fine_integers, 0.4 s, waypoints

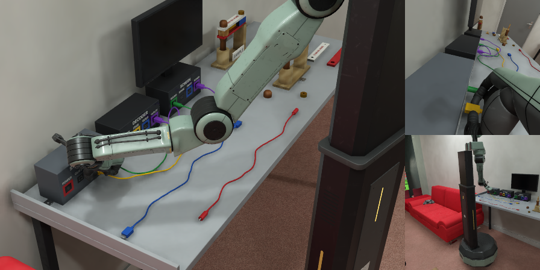R 538 345 36, 40 2 -91, 11 -99 2, 2, tips 20 40 128, 24 70 132, 8 54 76, -13 52 68. Base. Camera -641 1056 1073, 60 -58 -56, -70 -72 0
53761,34537,3631,30688,1691,6498,249,1995,4023,12807,2403,6990,13191,780,5374,7618,-1333,5186,6769,0,0,0

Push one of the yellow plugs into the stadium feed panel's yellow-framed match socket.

54611,34844,3725,30699,1658,6533,0,2584,6632,11203,3002,4295,11192,780,5326,7645,-1331,5122,6800,15,0,0
